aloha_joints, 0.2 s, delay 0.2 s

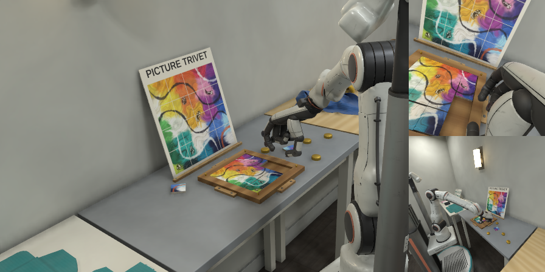R joints 40 5 113 31 59 -79, 538 -201 869, 0 26 -97, 100 3 1, 29, tips 23 31 156, 23 102 158, 9 61 104, -14 57 90, -31 57 80. Torso joints 334. Base. Camera -380 777 1528, 74 -54 -40, -62 -78 -8
[0.700, 0.089, 1.969, 0.536, 1.024, -1.385, 0.21, 0.023, 0.031, 0.156, 0.023, 0.102, 0.158, 0.009, 0.061, 0.104, -0.014, 0.057, 0.090, -0.031, 0.057, 0.080, 0.334, 0.000, 0.000, 0.000]

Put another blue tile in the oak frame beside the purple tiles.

[0.756, 0.258, 1.777, 0.537, 0.974, -1.283, 0.22, 0.023, 0.030, 0.156, 0.023, 0.102, 0.158, 0.009, 0.061, 0.105, -0.014, 0.057, 0.094, -0.030, 0.057, 0.083, 0.334, 0.000, 0.000, 0.000]
